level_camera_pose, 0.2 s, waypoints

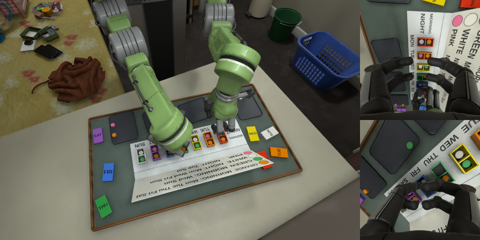R -40 612 253, -9 96 26, 90 19 -40, 0, tips 0 0 147, 18 11 108, -18 11 109, -18 -11 109. L 121 541 298, 0 100 1, 27 1 -96, 25, tips 18 21 130, 18 -20 131, -18 -20 131, -18 20 130. Base. Camera 666, 0 87 49, 100 0 0
R490653313491596526590519460000t500500500i500500500m500500500r500500500 L530635325500600501527501404025t500500500i500500500m500500500r500500500 B500500500

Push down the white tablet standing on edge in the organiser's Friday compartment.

R490655313
